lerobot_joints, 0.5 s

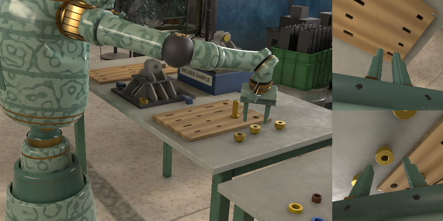R joints 80 61 -81 58 123 -84 -28, 555 -509 875, 17 20 -97, -71 71 2, 54. L joints 68 68 -52 114 131 -130 14, 430 362 985, 0 1 -100, -96 -27 0, 18. Torso joints 305. Base. Camera -393 -1426 1376, 51 79 -35, 84 -54 2
{"right_j1.pos": 79.7, "right_j2.pos": 61.3, "right_j3.pos": -80.6, "right_j4.pos": 57.6, "right_j5.pos": 123.4, "right_j6.pos": -83.8, "right_j7.pos": -28.2, "right_grip.pos": 49, "left_j1.pos": 68.3, "left_j2.pos": 68.5, "left_j3.pos": -52.0, "left_j4.pos": 113.9, "left_j5.pos": 130.6, "left_j6.pos": -130.0, "left_j7.pos": 14.0, "left_grip.pos": 16, "t1.pos": 305.1, "forward.pos": 0.0, "left.pos": 0.0, "turn_left.pos": 0.0}

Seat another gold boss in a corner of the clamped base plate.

{"right_j1.pos": 76.5, "right_j2.pos": 58.6, "right_j3.pos": -79.9, "right_j4.pos": 53.1, "right_j5.pos": 122.6, "right_j6.pos": -80.7, "right_j7.pos": -32.2, "right_grip.pos": 41, "left_j1.pos": 68.2, "left_j2.pos": 68.5, "left_j3.pos": -51.9, "left_j4.pos": 113.9, "left_j5.pos": 130.6, "left_j6.pos": -129.9, "left_j7.pos": 13.9, "left_grip.pos": 16, "t1.pos": 305.1, "forward.pos": 0.0, "left.pos": 0.0, "turn_left.pos": 0.0}
